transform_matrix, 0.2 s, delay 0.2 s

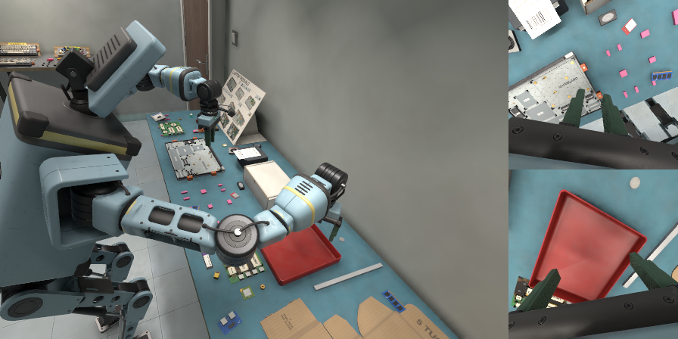R 582 -530 104, 0 0 -100, 43 -90 0, 110. L 523 -11 193, 0 0 -100, -82 -57 0, 28. Base. Camera 40 -794 713, 56 59 -58, 76 -64 9
right matrix: 0.902 0.432 -0.001 0.582 0.432 -0.902 0.002 -0.530 0.000 -0.002 -1.000 0.104; gripper: 0.110
left matrix: 0.569 -0.823 -0.002 0.523 -0.823 -0.569 -0.003 -0.011 0.001 0.003 -1.000 0.193; gripper: 0.028
base: 0.000 0.000 0.000

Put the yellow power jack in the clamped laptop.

left matrix: 0.064 -0.998 0.005 0.512 -0.998 -0.065 -0.006 -0.083 0.006 -0.004 -1.000 0.100
